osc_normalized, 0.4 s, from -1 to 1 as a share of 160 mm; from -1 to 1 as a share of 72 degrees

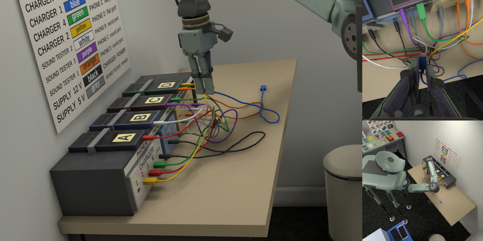R 457 314 960, 0 -1 -100, 49 -87 1, 11. Base. Camera -564 892 1360, 83 -40 -38, -49 -86 -17

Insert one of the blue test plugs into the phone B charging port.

[-0.114, 0.460, -0.015, 0.002, 0.002, 0.162, 0.99, 0.000, 0.000, 0.000]
